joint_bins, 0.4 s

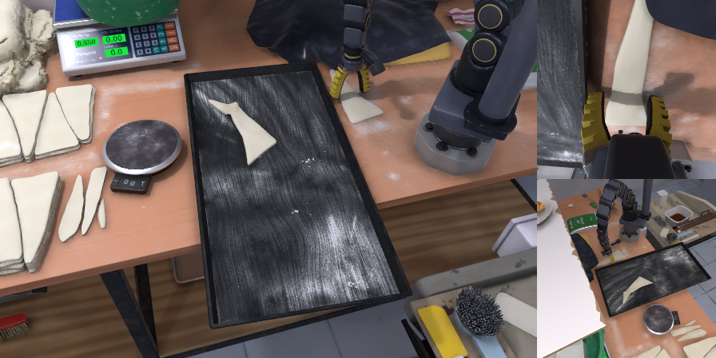R joints 17 17 -12 33 88 7 -47, 268 -52 23, -10 10 -99, -66 -75 -1, 56. Camera 2 846 740, 31 -58 -75, -87 -49 1

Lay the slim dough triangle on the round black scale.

128 131 135 127 134 124 114 158
